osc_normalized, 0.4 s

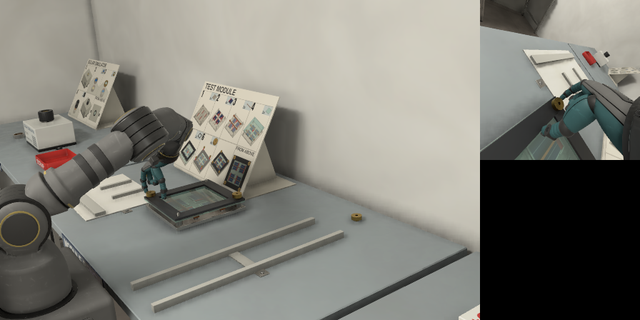R 449 319 50, 0 0 -100, -26 97 0, 40, tips 13 5 104, 12 79 104, 6 36 62. Base. Camera -78 -994 565, 50 81 -30, 84 -54 -8

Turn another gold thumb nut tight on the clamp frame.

[-0.039, 0.031, 0.004, 0.000, 0.000, 0.000, 0.06, 0.000, 0.000, 0.000, 0.012, -0.028, 0.006, 0.000, 0.000, 0.000, 0.000, 0.000, 0.000]
